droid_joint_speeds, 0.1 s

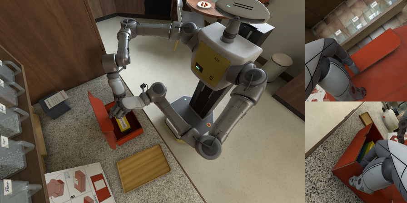R joints 70 62 -60 110 96 -54 -34, 661 -145 950, 28 1 -96, 2 100 2, 0, tips 18 48 133, 17 68 135, 7 48 67, -11 46 60. L joints 65 31 -63 109 -12 -84 80, 726 -4 1063, 75 -4 -67, -66 3 -75, 20, tips 14 -24 134, 17 -74 136, 7 -47 80, -10 -43 71. Torso joints 635. Base. Camera 732 325 1647, -29 -44 -85, -84 55 0

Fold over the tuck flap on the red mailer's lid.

[0.01, 0.01, 0.01, 0.01, 0.01, -0.01, 0.00, 1.00, 0.000, -0.016, 0.000, 0.002, 0.018, 0.001, 0.000, 0.000, 0.000, 0.000, 0.000, 0.000, -0.20, 0.25, 0.26, 0.69, 0.32, -0.21, -0.02, 0.85, 0.000, 0.000, 0.000, -0.001, 0.012, -0.002, 0.000, 0.000, 0.000, 0.000, 0.000, 0.000, 0.002, 0.000, 0.000, 0.00]
